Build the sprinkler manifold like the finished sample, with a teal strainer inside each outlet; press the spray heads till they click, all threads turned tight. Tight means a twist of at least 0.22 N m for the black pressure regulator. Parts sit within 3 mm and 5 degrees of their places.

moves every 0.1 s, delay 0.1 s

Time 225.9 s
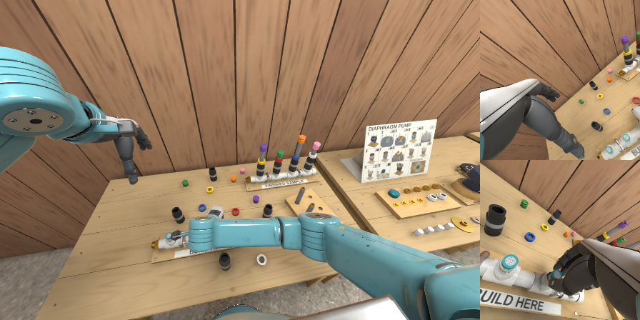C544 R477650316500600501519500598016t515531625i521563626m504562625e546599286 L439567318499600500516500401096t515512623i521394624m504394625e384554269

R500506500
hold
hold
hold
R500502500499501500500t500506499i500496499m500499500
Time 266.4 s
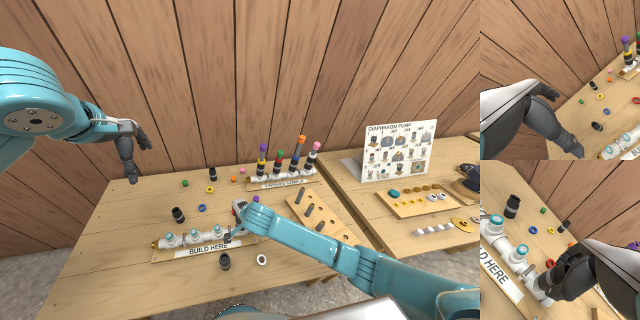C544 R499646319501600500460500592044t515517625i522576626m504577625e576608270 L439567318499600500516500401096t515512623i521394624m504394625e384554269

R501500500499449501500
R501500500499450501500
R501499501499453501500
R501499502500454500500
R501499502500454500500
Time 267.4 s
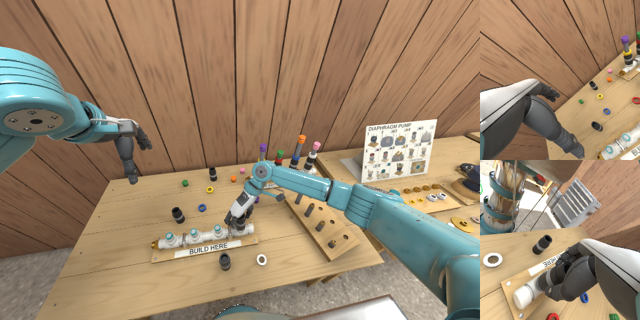C544 R500645319500600500422500437045t515517625i522577626m504577625e574585297 L439567318499600500516500401096t515512623i521394624m504394625e384554269

R500499500500449500500
R500500500500458500500
R500500501501468499500
R500500501501482499500
hold
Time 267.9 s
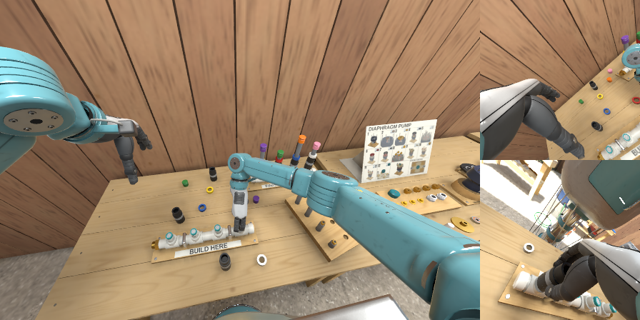C544 R501645320500600500492500400045t515517625i522577626m504577625e551580303 L439567318499600500516500401096t515512623i521394624m504394625e384554269

hold
R500500500500500500500
hold
hold
R500500500500501500500t500504500i500497500m501497500
R500501500500502500500t500506500i500494500m501495500
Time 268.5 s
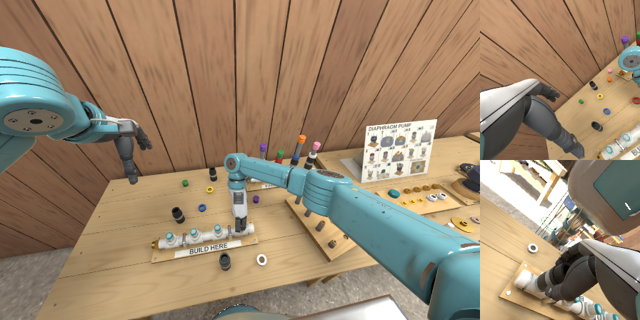C544 R500645320500600500498500400044t515517625i522576626m504577625e549579303 L439567318499600500516500401096t515512623i521394624m504394625e384554269

R500501500500503500500t500506500m500495500
R500500500500505500500t500505500i500494500m500495500
R500500499500511500500t501500500i500494500m500495500
R500500499500521500500i499499500m500495500
R500501499500536500500t501507499i499497499m500499499e536507497
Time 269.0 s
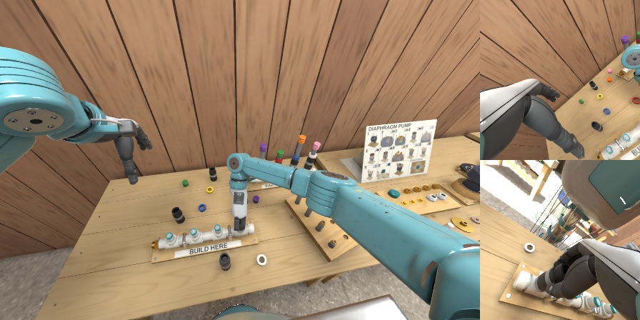C544 R500645319500600500484500401034t514520625i522569626m504570626e552580302 L439567318499600500516500401096t515512623i521394624m504394625e384554269

R500501500500549500500t501513497i499495498m500499499
R500500500500555500500t501517496i500491497m500498498
R500500499500556501500i500491498m500496499
R500500499500556501500t502514497
R499500499500555501500
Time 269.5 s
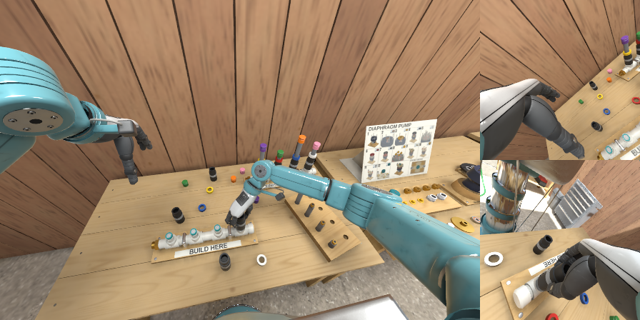C544 R500645319501600500412501452032t513523624i522570625m504570625e575586296 L439567318499600500516500401096t515512623i521394624m504394625e384554269

R499500499500553501500
R499500499500551500500
R499500499500551500500
R499500500500552500500
R499500500501553500500
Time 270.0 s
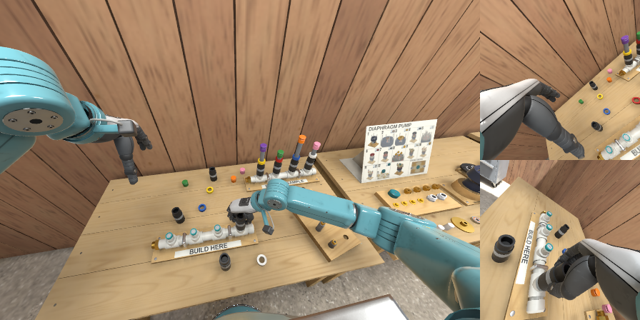C544 R500645319500600499411501545032t513523624i522570625m504571625e589592284 L439567318499600500516500401096t515512623i521394624m504394625e384554269

R499500500501555500500t504513497
R499500501501557500500
R499500501500557499500
R499500501500557499500
R499500501500556499500e442513485
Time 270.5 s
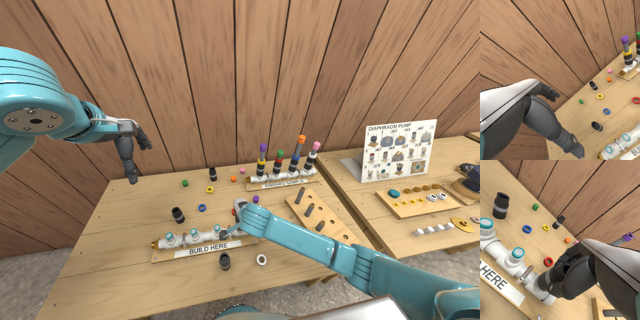C544 R499645320499600499491500600032t514523624i522570625m504570625e573609270 L439567318499600500516500401096t515512623i521394624m504394625e384554269

R500499500500546499500
R500499500500534499500
R499499499500520499500
R499499499
R499499500500501499500
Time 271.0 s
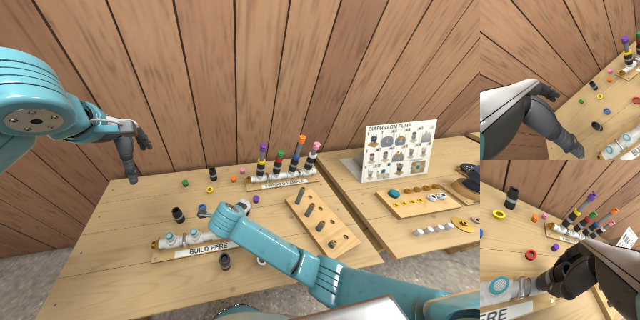C544 R500646320499600500552500585032t515523624i522570626m504570625e551613265 L439567318499600500516500401096t515512623i521394624m504394625e384554269

hold
Rt502511498i499492498m500497499
R500499500500498500500t501504499i500497499m500499499
R500499500500496500500t500499500i500501500m500501500
R499499499500491500500t500499500i500501500m500501500
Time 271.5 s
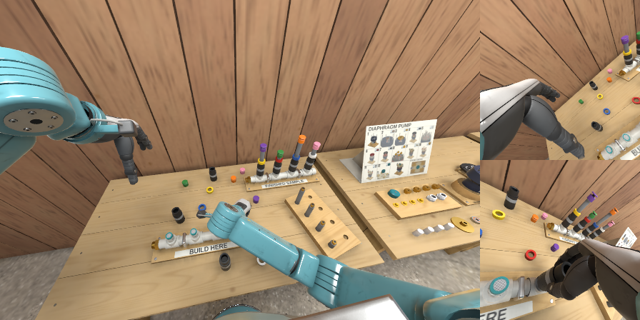C544 R500646320500600500550500586033t515522624i522570625m504570625e550612265 L439567318499600500516500401096t515512623i521394624m504394625e384554269

R499499499500484500500t500498500i500502500m500502500
R500500499500474500500t500498500i500502500m500502500
R501501499499465500500t500495500i500505500m500505500e539496509
R501501499499457500500t500497500
R500500500500451500500m500503500
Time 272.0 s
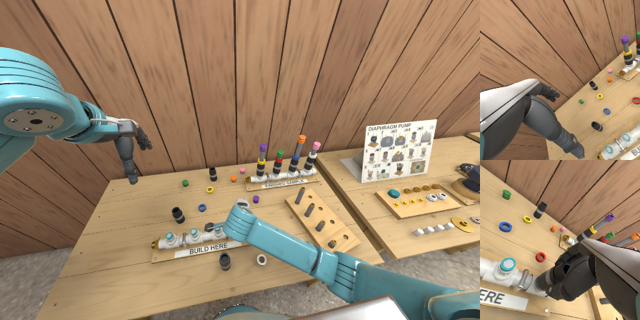C544 R499645320500600500508500600042t515518624i522575626m504575626e562612267 L439567318499600500516500401096t515512623i521394624m504394625e384554269

R500500499500448500500i499500500e550478520
R501500499499447501500
R501500499499447501500m500499500
R501500500499448501500
R501500500499451500500
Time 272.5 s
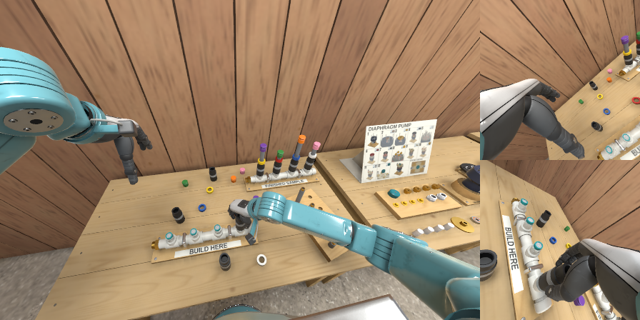C544 R499646319501600500422500563044t515517624i521576626m504577626e585600277 L439567318499600500516500401096t515512623i521394624m504394625e384554269

R502499501500453501500
R502499502500454501500
R501499502499455500500
R500499501499453500500
R500500501500449500500
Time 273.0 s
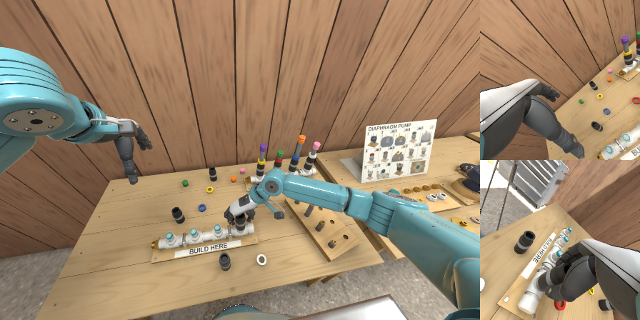C544 R500645319501600500402501483044t515517624i521576626m504576626e586586292 L439567318499600500516500401096t515512623i521394624m504394625e384554269

R500500501500447500500
R500499501500447500500
R500499501500448500500
R500500500500449500500
R500500500500456499500
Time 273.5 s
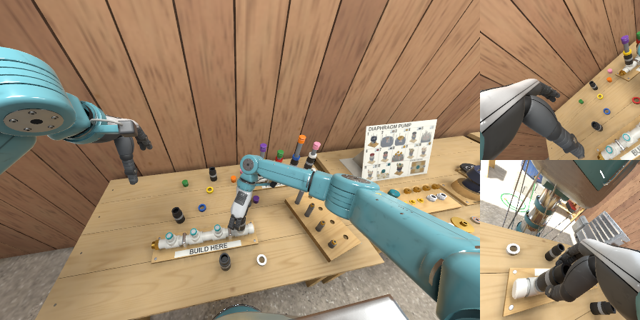C544 R500645319499600500458500409044t515517624i521576626m504576626e564582301 L439567318499600500516500401096t515512623i521394624m504394625e384554269

R500499501500466499500
R501500501500481499500
hold
R501500500501499500500
hold
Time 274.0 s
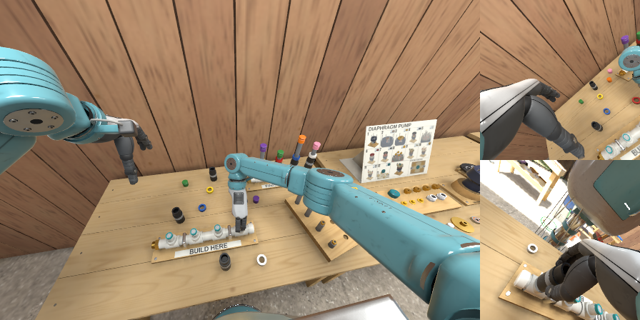C544 R500645320500600500498500400044t515517624i521576626m504576626e549578303 L439567318499600500516500401096t515512623i521394624m504394625e384554269

hold
R499501500500501499500t500502500i500497500m500497500
R499501501500503499500t500505500i500494500m500494500
R500501500500503500500
R500500500500504500500t500504500i500494500m500494500
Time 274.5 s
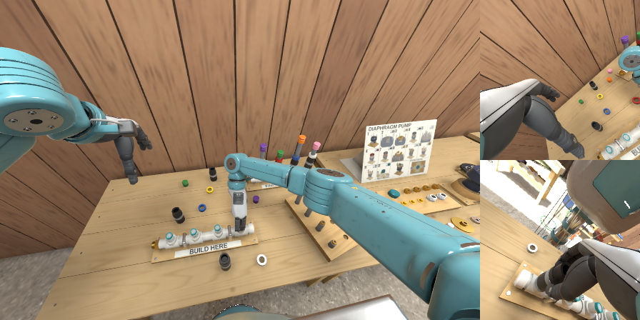C544 R500645320501600500496500400037t515520624i521572626m504572626e550578303 L439567318499600500516500401096t515512623i521394624m504394625e384554269

R500500500500511500500t500499500i500494500m500494500
R500500500500521500500t501501500i500498500m500499500
R500501500500535500500t501506499i500496499m500499499e535507498
R500501500500546500500t501512498i500494498m500498498
R500500500500551501500t501514497i499492497m501496498
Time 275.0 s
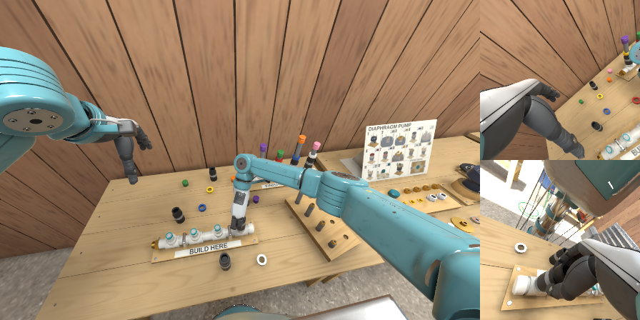C544 R500645319501600500457501410033t515521624i521569626m504569626e558580302 L439567318499600500516500401096t515512623i521394624m504394625e384554269

R500500500500552501500
R500500500500552500500t502513498i499490498m500494499
R500500500500551500500
R500500500500543501500
R500500500500532501500
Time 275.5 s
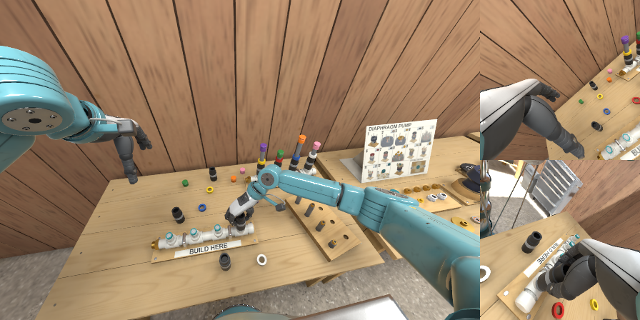C544 R500645319501600500402501480032t514522624i521569626m504569626e582586294 L439567318499600500516500401096t515512623i521394624m504394625e384554269

R500500500500518501500e510500494
hold
hold
hold
R500500500500514500500t504527492i499482494m501490496
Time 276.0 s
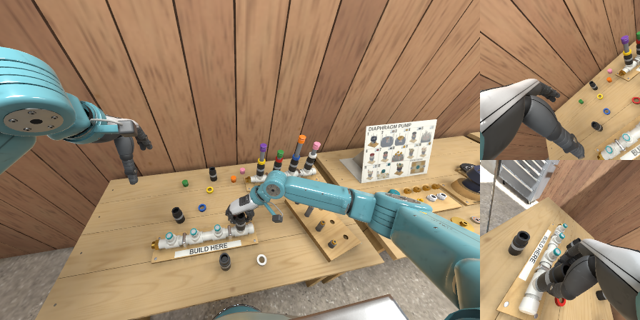C544 R500645319500600500400500502032t514522624i521569626m503569626e587586291 L439567318499600500516500401096t515512623i521394624m504394625e384554269

R500500500500527499500t506544481i499470488m501484493
R500500499500533500500t508553471i499463482m501480491
R500500499500533500500
R499500500501533500500t509553470i496463482m501478491
R499499500501534500500
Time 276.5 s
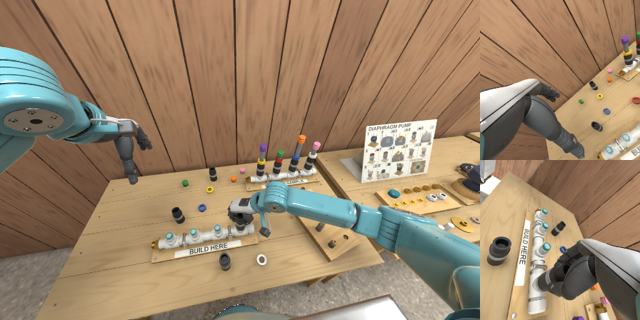C544 R500645319500600500413500549029t514524624i522568625m503569625e589592285 L439567318499600500516500401096t515512623i521394624m504394625e384554269

R500499500500534500500
R499500501500533500500t509552471
R499500501500533500500t509550473i497463483m502478491
R500499500500531500500i497465483m502479491
R500499500500520500500t510548475i497466484m501480491
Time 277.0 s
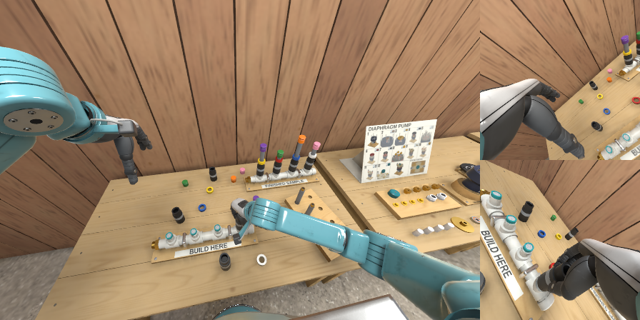C544 R499645320500600500457500590029t512524624i523568626m504569626e581603276 L439567318499600500516500401096t515512623i521394624m504394625e384554269

Rt511547476i497467485
Rt512546478i497468486m500480492
Rt512545478
R501500500500502499500i498468486
R501500500500510499500
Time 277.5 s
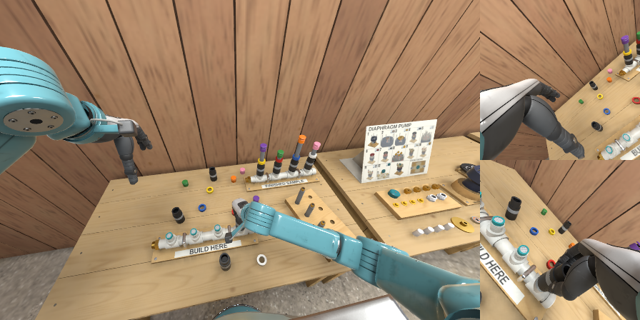C544 R499645319500600500468500595030t512524624i521568626m504569626e577606273 L439567318499600500516500401096t515512623i521394624m504394625e384554269

R501500500500519500500
R500500500500524500500
R501499500500523499500t514545478
R501499500500515499500
hold
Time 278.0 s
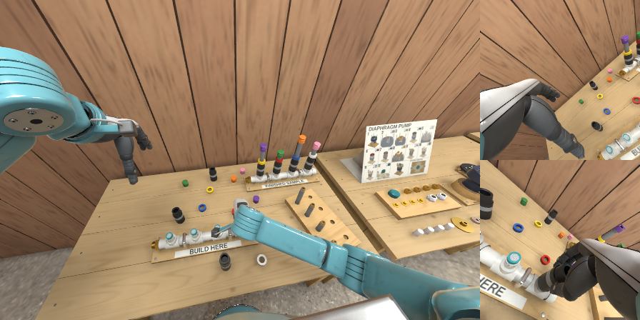C544 R499645320500600500499500600029t508524624i523567625m505570626e569610270 L439567318499600500516500401096t515512623i521394624m504394625e384554269

Rt519545479i497471487
hold
R502499500500503500500t520545479
R503499500500512500500t521546478e491501500
R503499500499521499500t521547477
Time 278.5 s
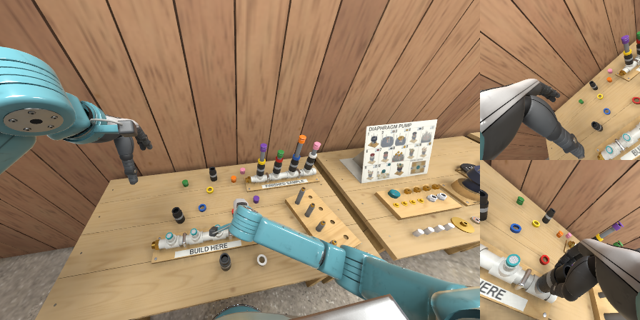C544 R499645320499600501503499600030t507523624i519567625m505570626e567610269 L440567318499600500516500401096t515512623i521394624m504394625e384554269

R503499500499525499500
R502500499500524499500t522548476i502469487
R502500498500517499500
R503500498m499479491
hold
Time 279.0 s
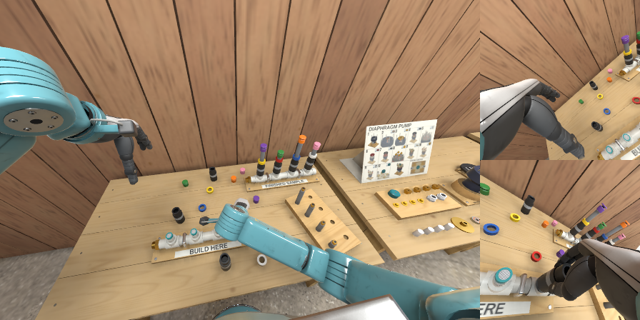C544 R499645320500600501534499594030t511523624i521567625m506570626e557611268 L439567318499600500516500401096t515512623i521394624m504394625e384554269

hold
R502500499499512500500
R502500499499522500500t520547476m500480491
R502500499500526500500
R502500498500525499500
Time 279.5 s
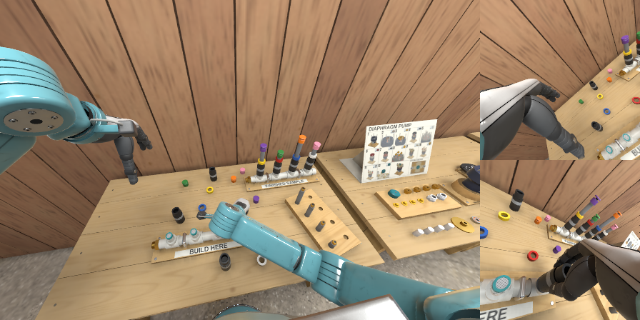C544 R499645320499600501550500586028t517525624i522565625m505570626e553612267 L439567318499600500516500401096t515512623i521394624m504394625e384554269

R504500495499517499500t495535482m500481493
Rt488503501i499481491m500487495
Rt488494507i500484493m500489496
Rt490492507i501486494m501490496
R503498489498500500500t493491506i502488495m501491497e504501501
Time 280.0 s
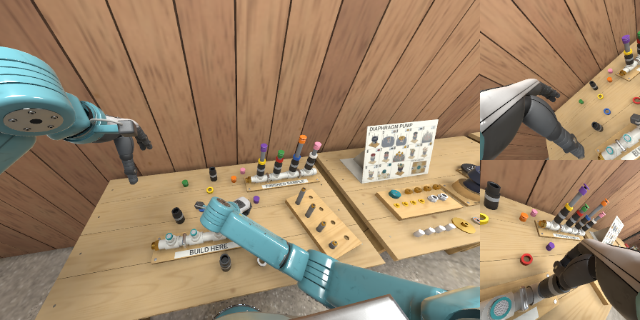C544 R499646322501600501566499575000t529559611i519557623m503564625e546611266 L440568318499600499516499401096t515512623i521394624m504394625e385553268

R500499497t491484508i500496498m501496498e501498505
R497499504t490469511i501510501m500506499e499495510
R496499506t489461511i501521502m500513500
R497500505t487463508i501521502m500514501
R498501503t489473502
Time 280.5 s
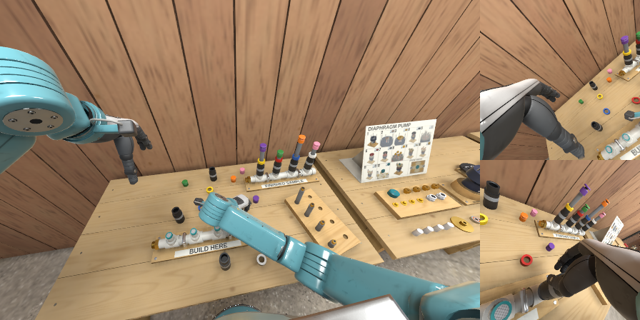C544 R498645325501600500567500575029t521527623i521571625m504573624e544609271 L439567318499600500516500401096t515512623i521394624m504394625e384554269

Rt494489501
Rt499500500
Rt502505500
hold
hold
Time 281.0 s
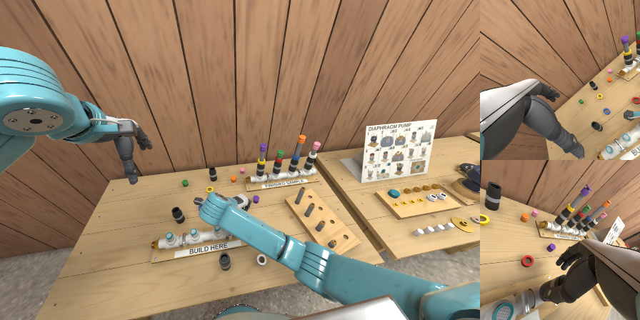C544 R498645325500600500566500575049t514514624i521578625m504579625e544609271 L439567318499600500516500401096t515512623i521394624m504394625e384554269

hold
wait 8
R501500498500494500500t500502500i500499500
R502500495500486500500t501509499i500494500m500497500
R503500492500478500500t500503500i500498500m500499500
R503500490500472500500t500499500i500501500
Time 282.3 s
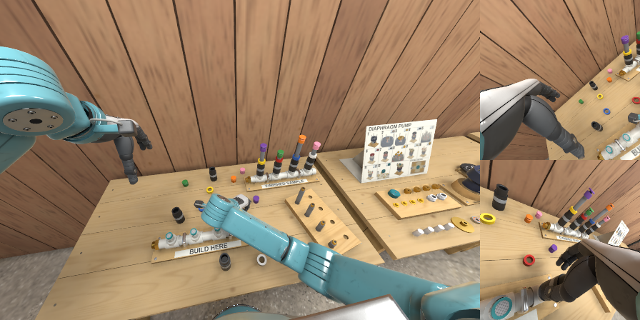C544 R498645324500600500559500581044t515518624i521577625m504578625e547610270 L439567318499600500516500401096t515512623i521394624m504394625e384554269

R504501490500467500500t497496500e540500502
R504501492500465500500t497497500e543496505
R502500495500466500500t499499500e539493507
R501500497499469500500
R500500499499475500500
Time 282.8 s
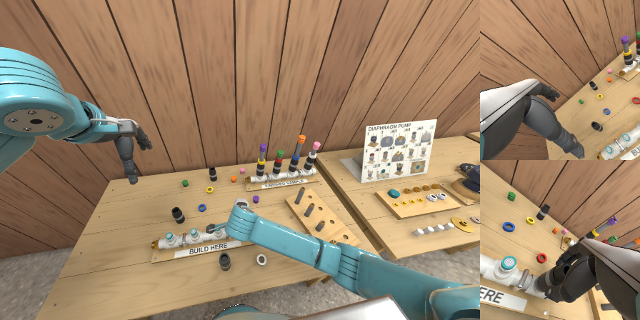C544 R499646320501600501504499600047t515516624i521577625m504577625e567609272 L439567318499600500516500401096t515512623i521394624m504394625e384554269

R500500500500482501500
R500500500500491501500
hold
hold
R501499500500501500500t500503500i500498500m500498500
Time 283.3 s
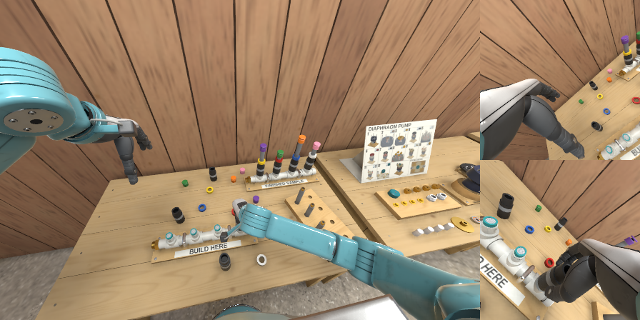C544 R499646320500600500476500597047t515516624i521577625m504577625e575606273 L439567318499600500516500401096t515512623i521394624m504394625e384554269

R501499500500502500500t500508500i500492500m500492500
R501500500500503500500t500512500i500489500m500489500
R500500500500503500500t500511500i500489500m500488500
R500500500499503500500t500499500i500501500m500501500
Rt502520494i499488496m500495497
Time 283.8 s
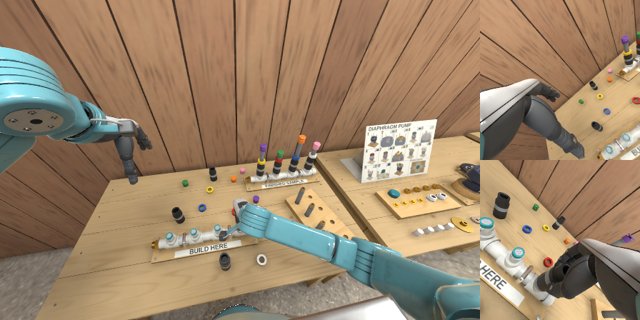C544 R499645320500600500480500598033t514522625i521570626m504570626e574607273 L439567318499600500516500401096t515512623i521394624m504394625e384554269

R500501499500502500500t505541482i499475490m500488494
R500500500500504500500t508552471i499465484m501481492
R500500500500509500500t508550472
R500500501500515500500t508551472i498464484m501479492
R500500501500520499500t510551471
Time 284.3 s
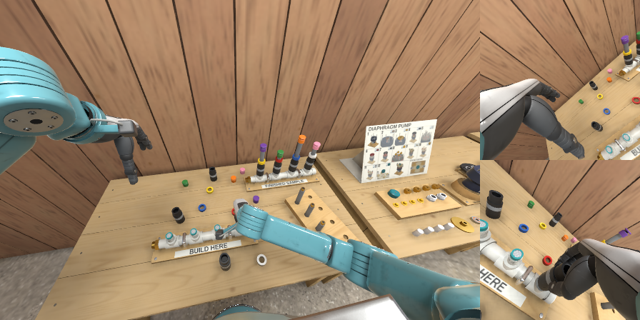C544 R499646319500600500490500600029t512525624i521569625m505571625e572608272 L439567318499600500516500401096t515512623i521394624m504394625e384554269

R501500501500522499500
R502500501500515500500e487502499
Rt517551471m500477491
hold
R503500500500501499500t520551471i496468485
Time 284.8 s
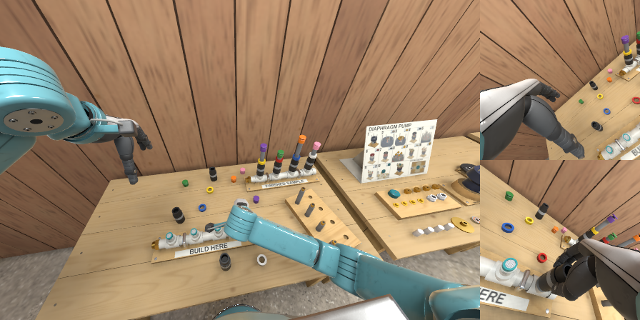C544 R499646320499600500514500599028t506525623i524566625m506571625e564610271 L439567318499600500516500401096t515512623i521394624m504394625e384554269

hold
R502500500500502499500t520550471i496469485m498478491
R503500500500509500500
R503500501500515500500t521550472m499478491
R503500500500512499500
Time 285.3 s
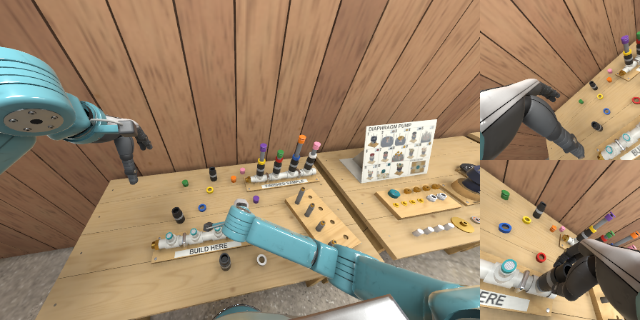C544 R499646320499600500520500598028t505526623i524567625m503571625e563610270 L439567318499600500516500401096t515512623i521394624m504394625e384554269

Rt524549472
hold
R503499500499503500500t526548473i496469486m501479492
hold
hold
R503500500500504499500t521539483i497476490m501484494
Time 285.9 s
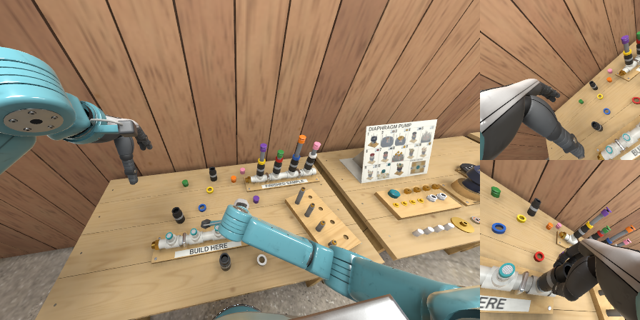C544 R499646320499600500526500597028t504526623i523567625m503571625e561611269 L439567318499600500516500401096t515512623i521394624m504394625e384554269

R503500500500505499500t508514498i499491498m501494499
R503500500499506499500t500499500i500501500m501500500
R503499500499503499500t500499500m500501500
R503493500500492500500t501499500i499502500m500502500
R501485499500479500500t501499500i499501500m500503500
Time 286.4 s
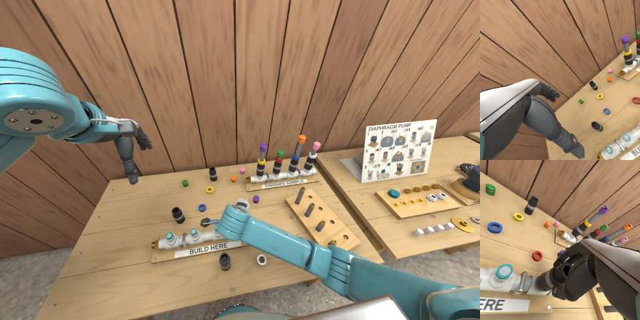C544 R499645320500600500528500596032t504523623i524570625m503572626e559611269 L439567318499600500516500401096t515512623i521394624m504394625e384554269

R500479499500468500500t503494500i499504500m500506500
R499477499500464500500t507488501i499511500m500510500e534485518
R500480500500475500500t508486501i498516500m501514500
R500484499499490500500t507489501i498513500m501511500
R496485492499493500500i499506500m501505499
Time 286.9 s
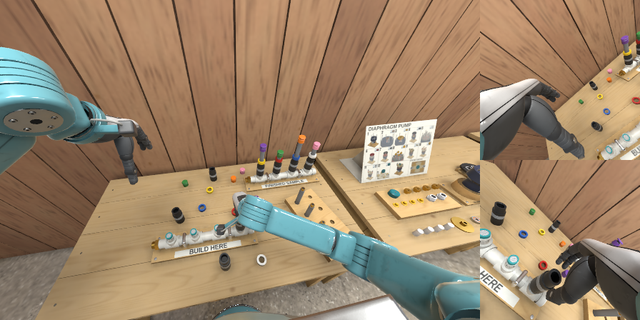C544 R499635320500600500480500598059t511511624i522584626m504586626e573606276 L439567318499600500516500401096t515512623i521394624m504394625e384554269

R492485483500489500500t503498500m500500499
R488491473500481500500m500498500
R484498465500473500500
R483503462499469500500
R483507464499468500500
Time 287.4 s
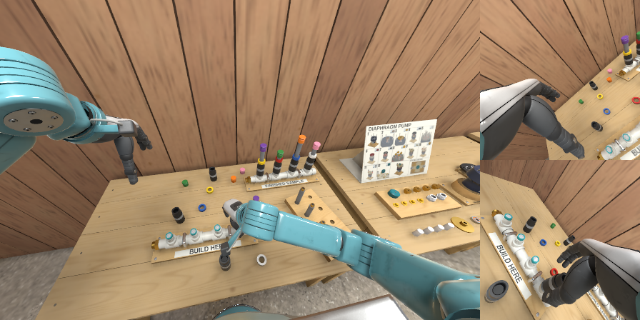C544 R493630307501600501448500586064t515507624i522587625m504587625e575605277 L439567318499600500516500401096t515512623i521394624m504394625e384554269

R484514467499467501500
R486522470500468501500e511494504
R490529477500472501500
R494532486499477500500
R497527493499486500500
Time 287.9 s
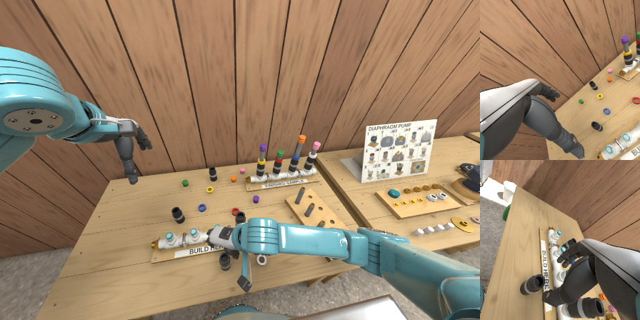C544 R486641291500600500411500545064t515507624i522587625m504587625e580602278 L439567318499600500516500401096t515512623i521394624m504394625e384554269

R500518498500493500500
R501509500
hold
R500500500
hold
hold
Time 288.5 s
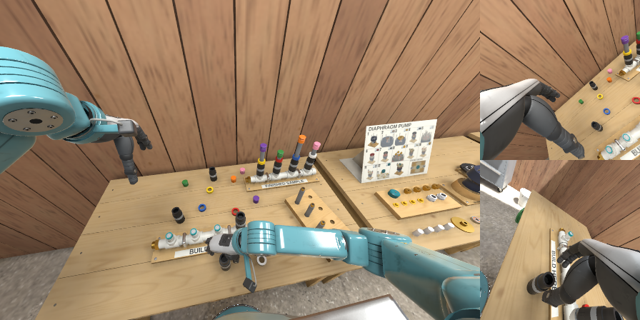C544 R486647290500600500407500536064t515507624i522587625m504587625e581602277 L439567318499600500516500401096t515512623i521394624m504394625e384554269

R500506500t500505500i499495500m500495500
R499513500
R499520500t500505500i500495500m500495500
R499524499499500501500t500504500i500495500m500495500
R500526499t500504500i500495500m500495500
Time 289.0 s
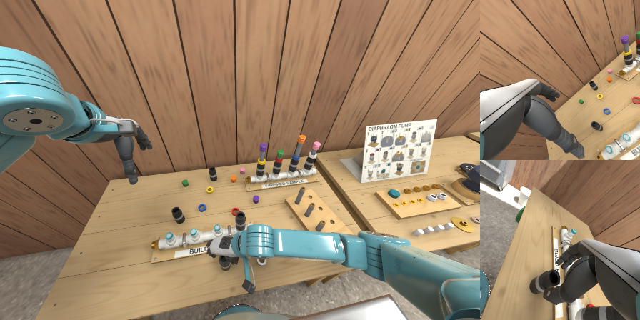C544 R485654290500600500407500536054t515512624i521581626m504581626e580603276 L439567318499600500516500401096t515512623i521394624m504394625e384554269

R500525500t500504500i500495500m500495500
R500519500t500504500i500495500m500494500
R500512500t500504500i500495500m500495500
R500506500t500504500i500494500m500494500
Rt500504500i500494500m500494500
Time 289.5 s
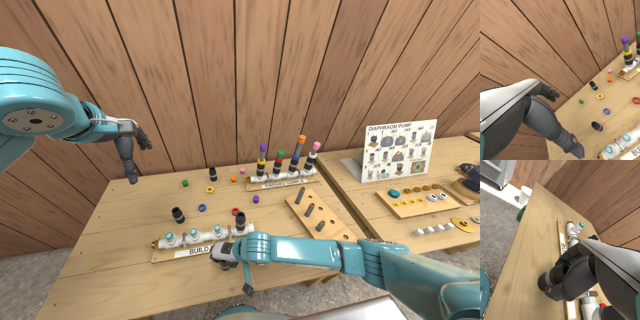C544 R486664290500600499407500536040t515518624i521573626m504573626e580605273 L439567318499600500516500401096t515512623i521394624m504394625e384554269

Rt500504500i500494500m500494500
Rt500499500i500494500m500499500
Rt500504499i500498499m500499499
R500500500t500510498i500496498m500498498
Rt501512498m500497499
